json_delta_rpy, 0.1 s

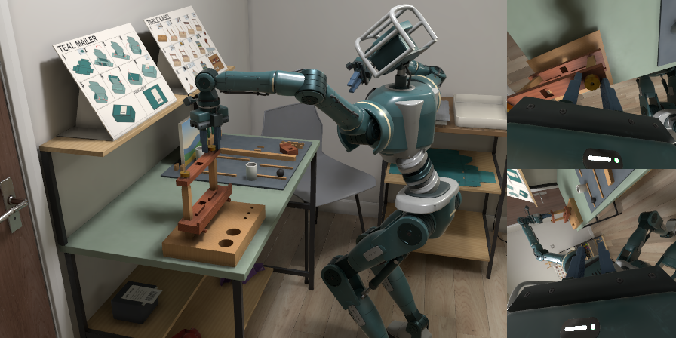R 300 -156 278, 1 87 -50, 1 -50 -87, 24. L 359 619 253, 1 0 -100, -21 -98 0, 35. Base. Camera -709 1743 835, 58 -72 -39, -79 -62 -3

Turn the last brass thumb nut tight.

{}
